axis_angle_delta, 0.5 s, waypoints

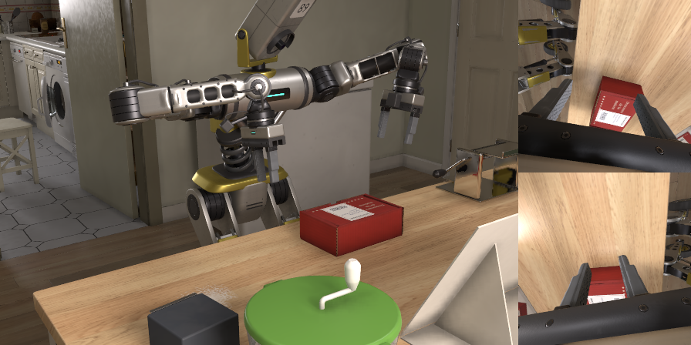R 394 -207 962, 17 1 -98, -98 -5 -17, 40. L 354 234 982, 1 -26 -97, 100 5 0, 88. Base. Camera 1569 -971 1397, -81 51 -29, 54 84 -3

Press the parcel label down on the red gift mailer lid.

done
